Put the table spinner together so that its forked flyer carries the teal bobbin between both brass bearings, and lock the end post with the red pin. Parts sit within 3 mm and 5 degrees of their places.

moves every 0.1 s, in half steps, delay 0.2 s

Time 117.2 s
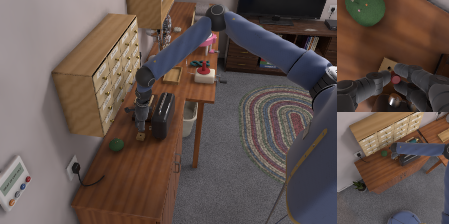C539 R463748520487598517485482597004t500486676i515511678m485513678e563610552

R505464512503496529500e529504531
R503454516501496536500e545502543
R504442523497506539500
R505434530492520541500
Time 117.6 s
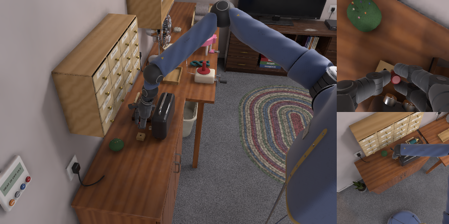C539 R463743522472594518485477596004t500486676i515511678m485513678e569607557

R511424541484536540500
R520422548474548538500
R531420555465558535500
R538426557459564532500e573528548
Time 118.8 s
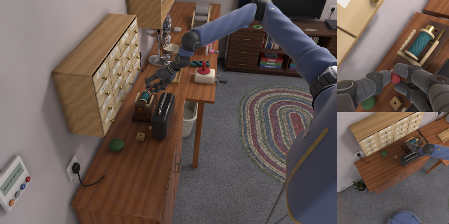C539 R478707553440576524579552533004t500486676i515511678m485513678e621613590

R508502546450572519500
R507504549450572519500e486530502
R506506547450570519500e482526500
R503508547449572517500e479530500
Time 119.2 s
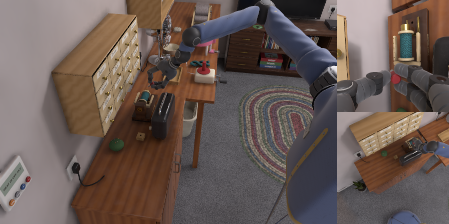C539 R480707565443577527572563471004t500486676i515511678m485513678e627618592

R500514550449572517500e475528498
R500520550450572516500
R500520550453572516500
R500524547453572516500
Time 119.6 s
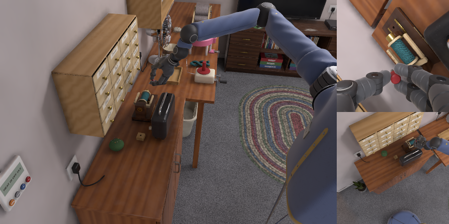C539 R480710576447580527534549420004t500486676i515511678m485513678e629622594

R502530548453574516500
R502532548454574513500e457528492
R499532548454574513500
R498532547455574512500
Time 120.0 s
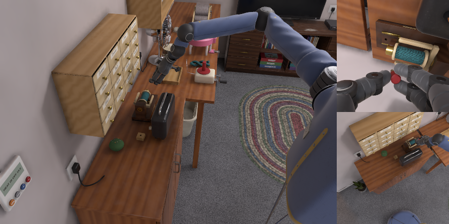C539 R480715587451583526481519404004t500486676i515511678m485513678e630628595

R499536545457574511500
R497536542457574508500
R495538541458574507500e432530482
R494540539460574505500e431530480
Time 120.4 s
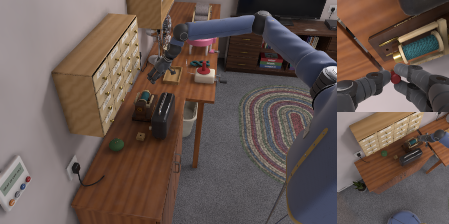C539 R480723597458588523434487426004t500486676i515511678m485513678e627633595

R491538536461574504500e420536477
R489540530460574502500e411540473
R485548523463574500500e405546468
R480546517465574499500
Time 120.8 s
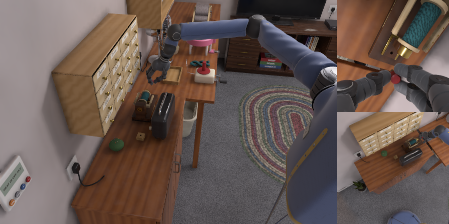C539 R478732605466593517407470478004t500486676i515511678m485513678e621637593

R476554502466570494500
R474550494469564492500
R477540488478550493500
R485526489485536495500
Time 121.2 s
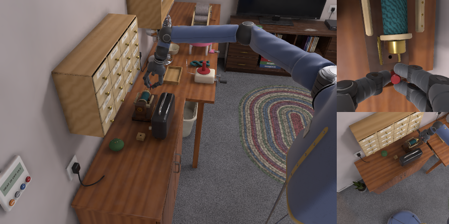C539 R473743608475596508410474535004t500486676i515511678m485513678e609644589

R494512492493518498500i500496499m500494498e424520460
Re437514467
hold
R503500497500500500500
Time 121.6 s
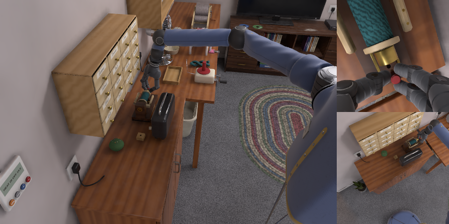C539 R470748607479598504419481556004t500486676i515511678m485513678e600648585

R502504496
R501506489499500496500
R501506483498500494500
R500508482498500494500
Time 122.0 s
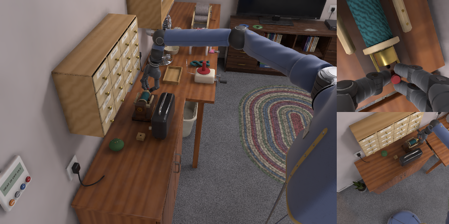C539 R470748607479598504419481556004t500486676i515511678m485513678e600648585

R501508489
R502506493
hold
hold
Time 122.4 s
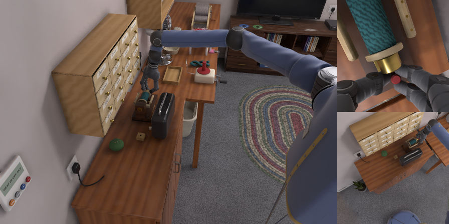C539 R470749605483598502419484556004t500486676i515511678m485513678e596648583

hold
hold
hold
R502498496
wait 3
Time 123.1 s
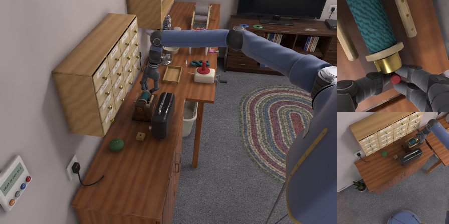C539 R470749605483598502419484556004t500486676i515511678m485513678e596649583

R502502496
R502504496500502503500
R503506495
R505508496500500500500
R502510496
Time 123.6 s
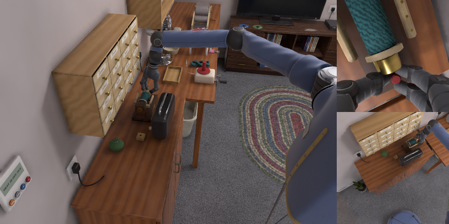C539 R470750605482598502419483557004t500486676i515512678m485513678e597649583

R502514496
R502516496
R502516496
R502514496
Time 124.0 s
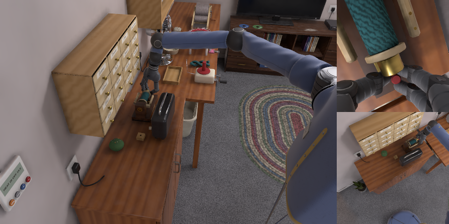C539 R470752605482598502419484557004t500486676i515512678m485513678e597650583

R503510497
R503506497
R503504497
hold
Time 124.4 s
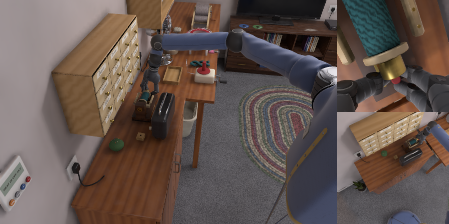C539 R470755605482598502419484557004t500486676i515512678m485513678e597651583

hold
R503500495
hold
Rt500505498m500495498
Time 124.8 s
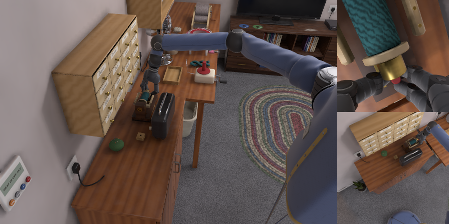C539 R470755605482598502419484556004t500486676i515512678m485513678e597652583

Rt500502499i500499499m500498499
Rt500499500i500501500m500501500
Rt500498500i500502500m500502500
Rt500496500i500503500m500503500
Rt500495500i500505500m500504500
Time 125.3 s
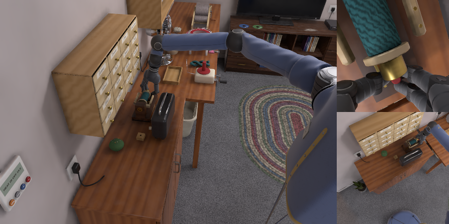C539 R470755605482598502419484557005t500485676i515512678m485514678e597652583

Rt500487500i500514500m500512500
Rt500486500i500512500m500510500
Rt500490500i500508500
Rt500498500
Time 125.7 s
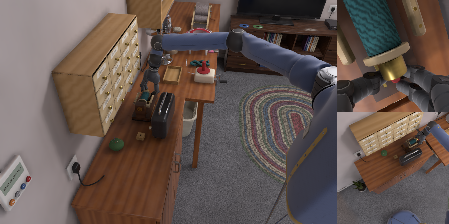C539 R470755604482598502419484556016t500480676i515518678m485518678e597652583

R503498497t500502500
R503486500
R503474503
R502464506e443492467
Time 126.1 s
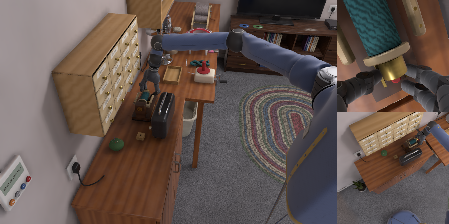C539 R470755605482598502419484556032t500471676i515526678m485526678e597652583

R505462506
R504464505
R504476502e439494468
R503486500
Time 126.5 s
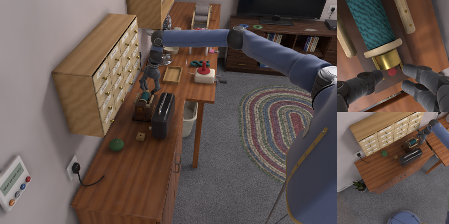C539 R470748606482598502419483557031t500473676i515526678m485526678e597647583

hold
hold
hold
hold
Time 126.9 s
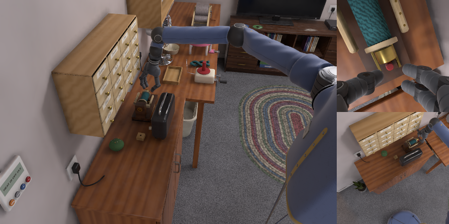C539 R471744607482598502419484557031t500473676i515526678m485526678e597644584

R507494499494502505500t500495500i500505500m500505500
R513488500485506510500t500490500i500510500m500510500
R520482504476510515500m500509500
R517476504470514517500
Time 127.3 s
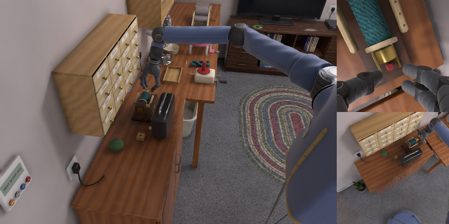C539 R471744608480598500420483558035t500471676i515527678m485528678e599645584

R510472505466518519500
R501474502463520515500
R490476498459520511500
R478482493456522506500
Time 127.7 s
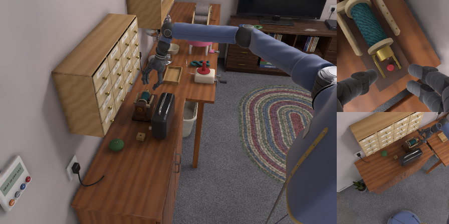C539 R473739608467593483429488570050t500463676i515535678m485535678e609648589

R466486482453522500500e373514437
R462494464455518496500e348500427
R461498457458514494500e334490410
R471506469462516493500e336492403
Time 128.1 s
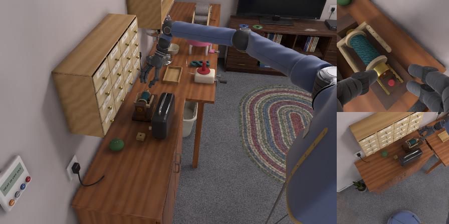C539 R467735606460583460441510580050t500463676i515535678m485535678e605652587

R475504474469516495500e349502406
R481504472475512495500e367506411
R491512474482510494500
hold
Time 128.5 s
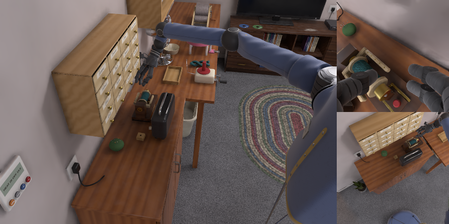C539 R459733604457573446452532582050t500463676i515535678m485535678e590648579

hold
R514514483
hold
hold
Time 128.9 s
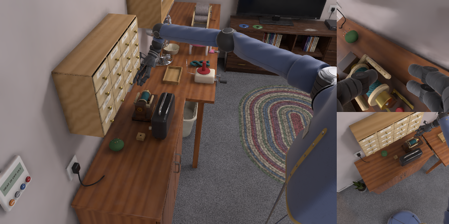C539 R456732603457571443454537581050t500463676i515535678m485535678e583647575

R505530472
R497544463498504501500
R492554457500504503500
R496554461e431554443
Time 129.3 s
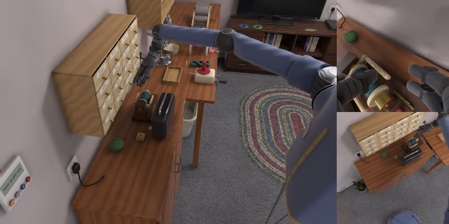C539 R455734602457571443454537581050t500463676i515535678m485535678e582647574

R502546469498504501500e426548437
R506536476e424538439
R510532481499504498500
R512528480
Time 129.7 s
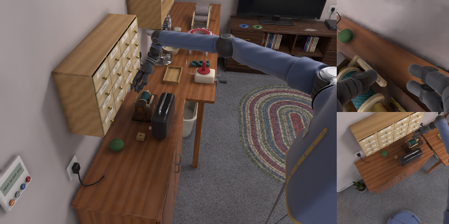C539 R452742599456570444454535581050t500463676i515535678m485535678e582654573

hold
hold
hold
hold
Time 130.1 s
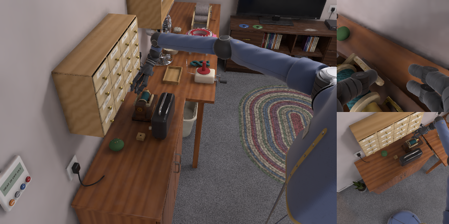C539 R452745599456571445454536582050t500463676i515535678m485535678e579656572

hold
R510508478
R509506477
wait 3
R514490480
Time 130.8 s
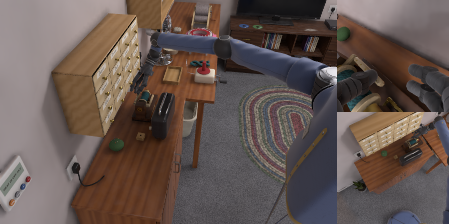C539 R451744599456571445454536581050t500463676i515535678m485535678e579655572

R518472484
R530458498
R539452512
R544446523
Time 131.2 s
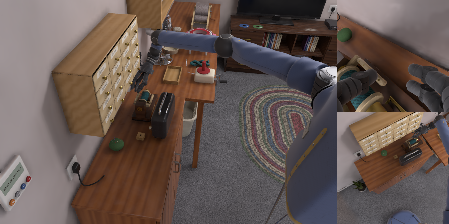C539 R452741599456571444454536581050t500463676i515535678m485535678e581654574

R539448522
R533456514e449482465
R524468503
R516488491
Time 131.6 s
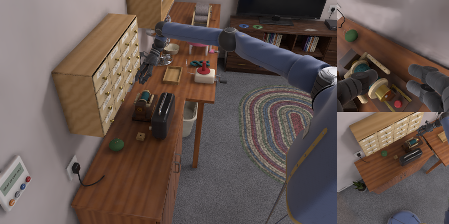C539 R460729607456571444454536581050t500463676i515535678m485535678e586646577

hold
hold
R511514482
hold
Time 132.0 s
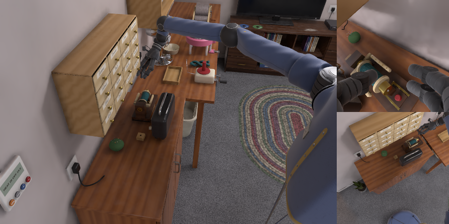C539 R461723610456570444454536582050t500463676i515535678m485535678e587642578

hold
hold
hold
hold
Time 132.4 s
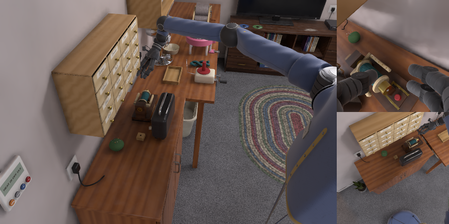C539 R462723610456571444454536581050t500463676i515535678m485535678e587642578

hold
hold
hold
hold
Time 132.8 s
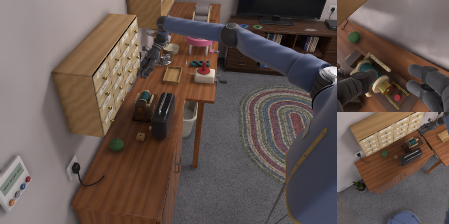C539 R462724610456571445454536582050t500463676i515535678m485535678e587642578

hold
hold
hold
hold
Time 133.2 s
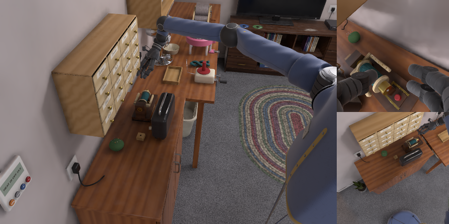C539 R462724610456571444454536582050t500463676i515535678m485535678e587642578

done
